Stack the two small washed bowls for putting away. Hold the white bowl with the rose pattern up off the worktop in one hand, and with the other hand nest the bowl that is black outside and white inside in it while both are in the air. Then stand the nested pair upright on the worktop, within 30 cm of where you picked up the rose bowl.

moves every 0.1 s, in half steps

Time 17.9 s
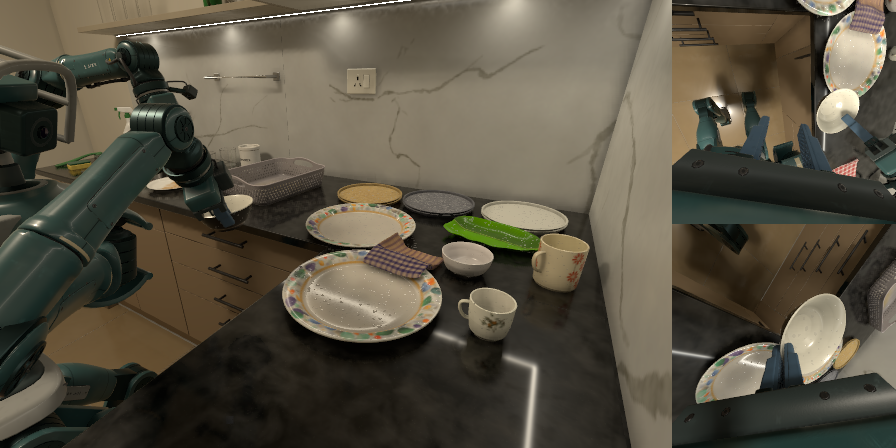C523 R446563402513585552466455582004e417554311 L413544441531594483559467426041e326504472

L535512469498512482500
L542512465498514479500
L544514462497514477500
L543512461497514477500
L536510468497512480500e514506500
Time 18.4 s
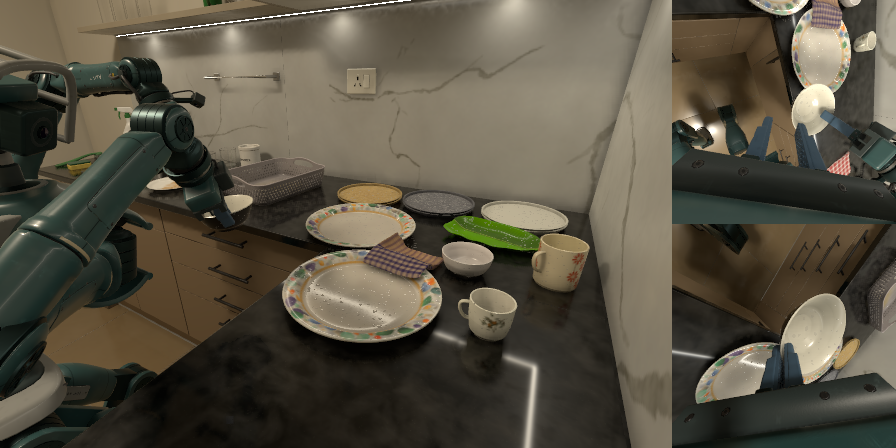C523 R446563402513585552466455582004e417554311 L424547431545586477543456421032e330506473

L529510475498510484500e510504498
L517504488498506490500
hold
hold
R500500500
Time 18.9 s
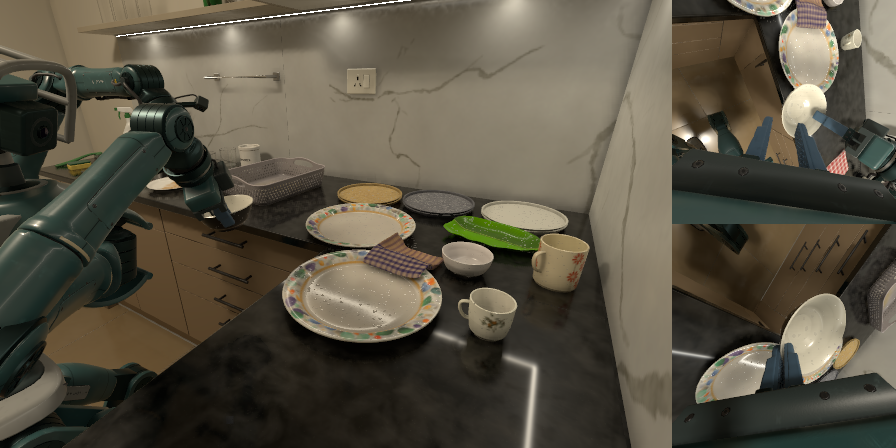C523 R446563402513585552466455582004e417554311 L428548428550582473535452420032e332507473

L501504499
L508514497
L517526494499500499500
L524534489
L525540488500500497500
